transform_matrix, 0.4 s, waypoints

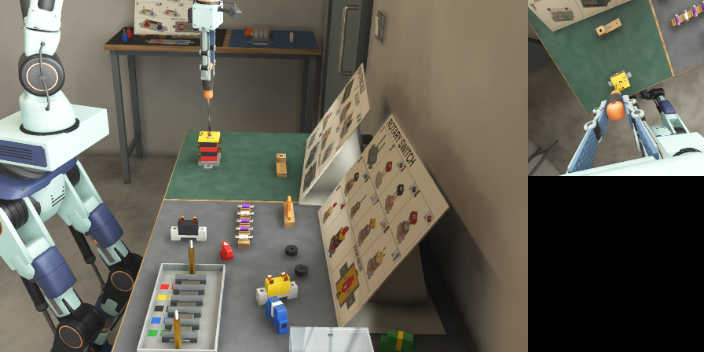R 383 242 266, -3 0 -100, 12 -99 -1, 31. Base. Camera 956 -1118 681, -25 86 -45, 96 30 2
matrix: 0.993 0.118 -0.029 0.383 0.118 -0.993 0.002 0.242 -0.029 -0.006 -1.000 0.266; gripper: 0.031
base: 0.000 0.000 0.000

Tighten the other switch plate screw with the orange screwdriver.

matrix: 0.671 -0.741 -0.013 0.383 -0.741 -0.671 0.027 0.244 -0.029 -0.008 -1.000 0.264; gripper: 0.022
